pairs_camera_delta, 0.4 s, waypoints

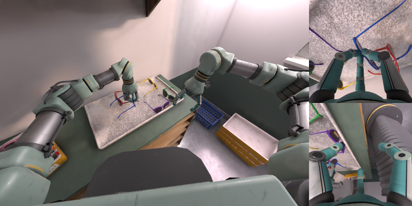R 154 -1 556, -32 71 63, -10 63 -77, 96, tips 0 -56 147, 48 28 147, -48 28 147. L -145 -20 690, 0 66 76, -84 41 -36, 1, tips 0 11 146, 5 -5 145, -7 -5 145. Base. Camera 597, 0 -65 -76

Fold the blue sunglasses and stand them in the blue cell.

R: position x=-16 y=+3 z=-1 grip=+1 thumb thumb_x=+0 thumb_y=+0 thumb_z=+0 index index_x=+0 index_y=+0 index_z=+0 middle middle_x=+0 middle_y=+0 middle_z=+0 | L: position x=-8 y=-39 z=-72 rotation rx=+0.0 ry=+7.6 rz=+8.8 grip=-1 thumb thumb_x=+0 thumb_y=-14 thumb_z=-8 index index_x=-15 index_y=+11 index_z=-11 middle middle_x=+15 middle_y=+10 middle_z=-11 | base forward=+0 left=+0 turn_left=+0.0
